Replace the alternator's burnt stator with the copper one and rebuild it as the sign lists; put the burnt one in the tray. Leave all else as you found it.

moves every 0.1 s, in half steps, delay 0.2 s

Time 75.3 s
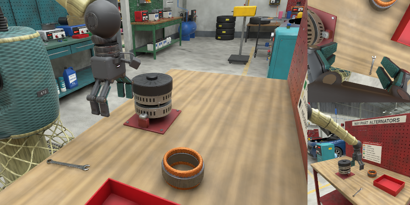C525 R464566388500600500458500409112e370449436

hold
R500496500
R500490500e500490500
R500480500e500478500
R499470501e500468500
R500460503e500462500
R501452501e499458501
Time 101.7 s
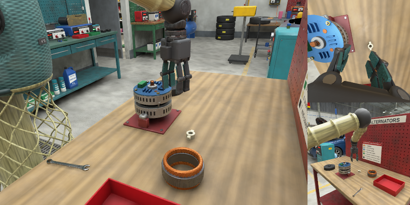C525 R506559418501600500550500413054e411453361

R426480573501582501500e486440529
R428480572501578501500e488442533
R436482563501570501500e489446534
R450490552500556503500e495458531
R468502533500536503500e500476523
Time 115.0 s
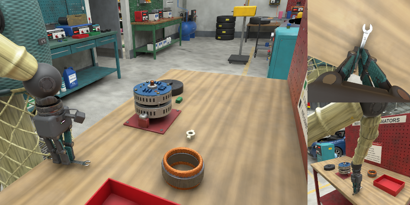C525 R426595377500600500472500404010e357448335

R550436578500532500500e544462535
R547438578500532500500e546460539
R547438576501532499500e543458542
R547438576503532500500e542456546
R548438577503532500500e542456549
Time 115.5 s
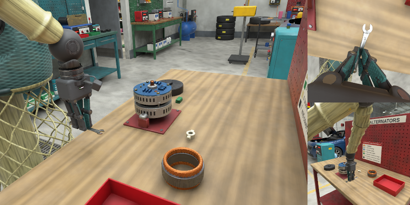C525 R438578396500600499445499416010e369436345

R548438580501532499500e545456554
R550442581501532499500e546456559
R551454583501534499500e554460566
R554462585501536499500e559464571
R555474587501536499500e564470575
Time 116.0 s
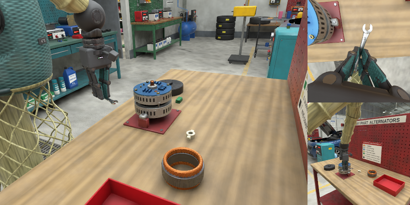C525 R452562418500600499422499437010e383424362

R555480587501536499500e565474579
R555488587501538499500e565480582
R554492585501538499500e562484582
R555496587501536499500e561488587
R555498587501536499500e560492588
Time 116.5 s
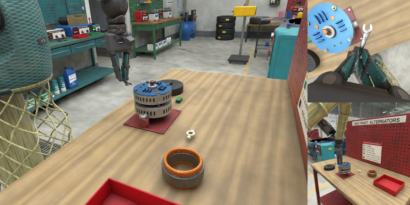C525 R465558439500600499407499464010e397418379

R555500587501538499500e555496587
R555500587501538499500e551498588
R554506585501536499500e550504590
R554510582501534499500e547508587
R545518571501530499500e544514576
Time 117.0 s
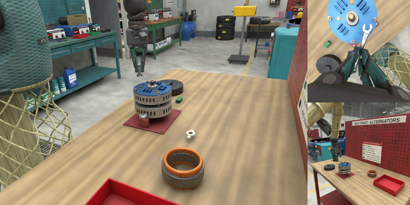C525 R479558462499600500400499498010e413416404

R535526556500524497500e538516562
R520534531500514497500e530518540
R507534510
R500522500
hold
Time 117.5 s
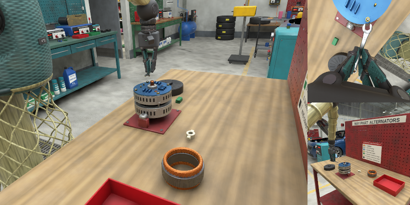C525 R489564477500600500402500519010e424420422

R499498499500500500500
R500500500
hold
hold
hold
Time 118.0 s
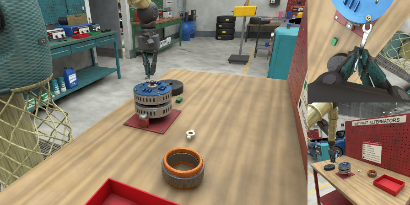C525 R489567477500600500402500519010e426421423

hold
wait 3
R499498499
hold
R500500500
hold
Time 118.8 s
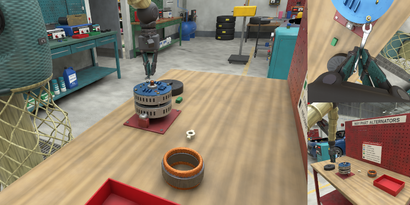C525 R489566476500600500402500519010e426421423

R500500500
R499500499
R497504492
R497508483500502500500
R498506476
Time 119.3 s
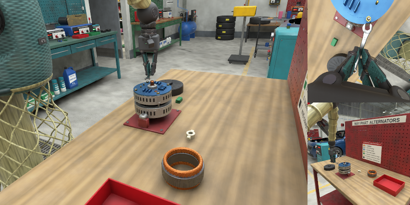C525 R489567476500600500402500519010e426421423

R500502477
R501500487
hold
hold
R492500500500486500500
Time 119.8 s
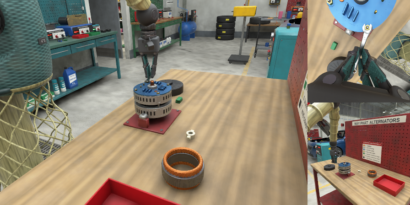C525 R489568472500600500402500520010e425421421

R482500502500470500500e497506477
R475500500500460500500e495506468
R469500498500450500500e492506462
R463500492500444503500e491508455
R462500488500440503500e489512448
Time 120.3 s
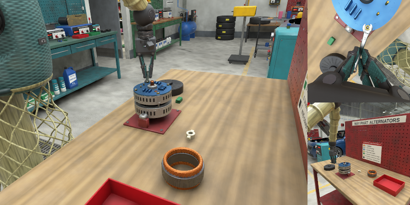C525 R484568472501600500400501494010e424422416

R461500482499438501500e489514442
R463500478499436501500
R467500474500438503500
R471500472500442503500e486518442
R477500469497446503500e488518446
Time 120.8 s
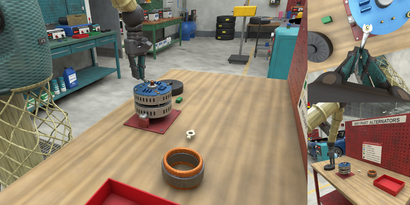C525 R474568469501600500417501444010e421424405

R481500471497452503500e488518452
R487500473499460501500e488516461
R491500478497468500500e490512470
R497500486497482500500e495506485
R501500493
